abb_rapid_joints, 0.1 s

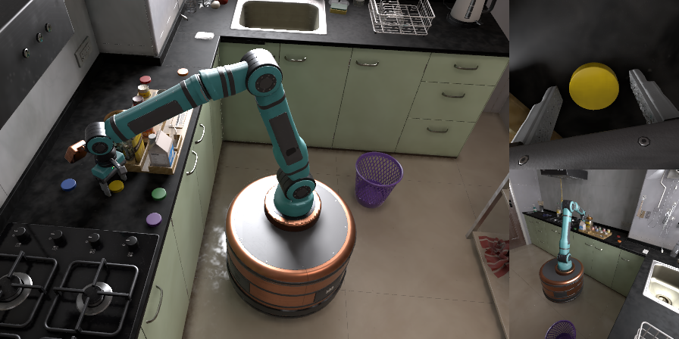R joints -116 13 98 0 69 44, -245 637 835, 0 0 -100, -95 32 0, 74. Base. Camera -1121 21 1953, 68 9 -73, 15 -99 2
MoveAbsJ [-115.7,12.5,97.9,-0.1,69.3,44.3], vmax, fine, tool0;
g_MoveTo 73.8;
Set_base [0.0,0.0,0.0];

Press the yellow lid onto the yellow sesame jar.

MoveAbsJ [-115.7,12.6,98.0,-0.1,69.2,44.3], vmax, fine, tool0;
Set_base [0.0,0.1,0.0];
